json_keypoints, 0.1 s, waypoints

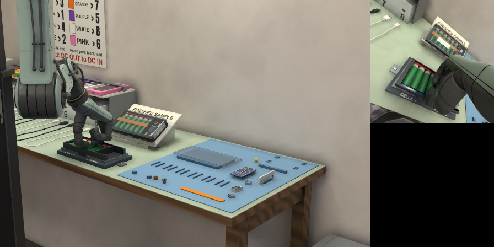R 16 380 25, -6 -11 -99, 51 85 -12, 3, tips 22 39 129, 25 70 127, 8 52 89, -13 48 80. Camera 740 -1201 596, -25 93 -28, 96 26 0
{"arm": {"points": [23.3, 392.4, 144.0, 10.3, 369.7, 26.3, 22.2, 389.5, 23.4], "thumb": [22.3, 38.8, 128.5], "index": [24.7, 70.3, 126.6], "middle": [8.4, 52.0, 89.0], "ring": [-13.3, 48.1, 79.9]}}

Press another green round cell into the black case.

{"arm": {"points": [19.6, 391.8, 149.2, 5.5, 364.2, 32.5, 19.3, 387.4, 28.5], "thumb": [22.0, 38.1, 128.3], "index": [22.6, 79.5, 135.3], "middle": [8.4, 52.4, 88.4], "ring": [-13.3, 48.0, 79.2]}}
